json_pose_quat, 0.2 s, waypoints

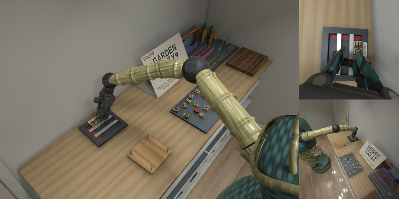R 970 -114 100, 4 36 -93, 98 -21 -4, 31. Base. Camera 124 343 1149, 50 -50 -71, -70 -71 1
{"arm": {"position": [0.970, -0.114, 0.100], "rotation": [0.128, -0.767, -0.615, -0.129], "gripper": 0.031}, "base": [0.000, 0.000, 0.000]}

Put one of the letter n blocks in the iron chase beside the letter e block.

{"arm": {"position": [0.988, -0.068, 0.096], "rotation": [0.142, -0.727, -0.656, -0.143], "gripper": 0.023}}
